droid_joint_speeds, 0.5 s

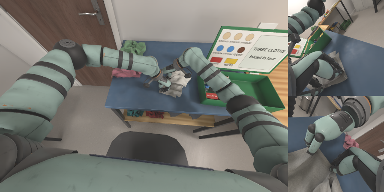R joints 54 33 -38 82 105 -87 -22, 524 -76 846, 0 0 -100, 5 100 0, 0, tips 13 33 105, 18 44 106, 2 40 104. L joints 88 30 -92 88 112 -40 -16, 442 -72 842, 0 1 -100, 5 100 1, 0, tips 12 -34 103, 18 -42 104, 2 -41 104. Torso joints 234. Base. Head 6 54. Camera 134 7 1339, 46 6 -89, 10 -99 -1

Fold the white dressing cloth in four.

[0.00, 0.00, 0.00, 0.00, 0.00, 0.00, 0.00, 0.69, -0.004, -0.049, 0.012, 0.002, 0.042, 0.007, 0.000, 0.029, 0.004, 0.00, 0.00, 0.00, 0.00, 0.00, 0.00, 0.00, 0.70, -0.003, 0.045, 0.010, 0.002, -0.036, 0.006, 0.000, -0.032, 0.003, 0.000, 0.000, 0.000, 0.000, 0.00, 0.00]
